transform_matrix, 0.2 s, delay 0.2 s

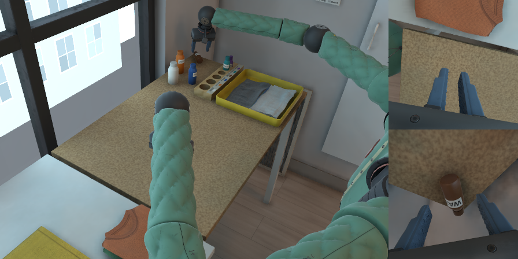R 1038 -537 858, 23 -21 -95, 69 72 1, 66. L 617 344 952, 0 0 -100, 100 0 0, 16. Base. Camera 225 941 1661, 38 -69 -62, -85 -52 6
right matrix: -0.688 0.689 0.230 1.038 0.656 0.725 -0.211 -0.537 -0.312 0.006 -0.950 0.858; gripper: 0.066
left matrix: -0.005 1.000 -0.002 0.617 1.000 0.005 -0.004 0.344 -0.004 -0.002 -1.000 0.952; gripper: 0.016
base: 0.000 0.000 0.000

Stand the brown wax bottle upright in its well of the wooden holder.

right matrix: -0.688 0.689 0.230 1.042 0.656 0.725 -0.211 -0.541 -0.312 0.006 -0.950 0.841
